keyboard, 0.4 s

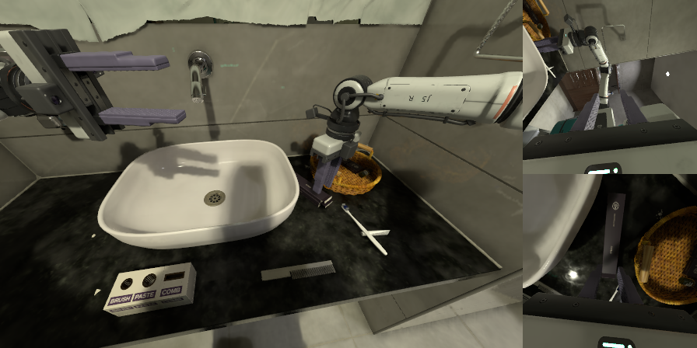R 183 361 377, -2 100 -2, 82 3 58, 37. L -120 61 230, 98 -4 -19, -4 -100 -1, 50. Base. Head -4 40. Camera 1185, 0 64 77, 100 0 0

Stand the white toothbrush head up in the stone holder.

R> d60 r3 s59 k22 e14 l10 x11 L> a3 w1
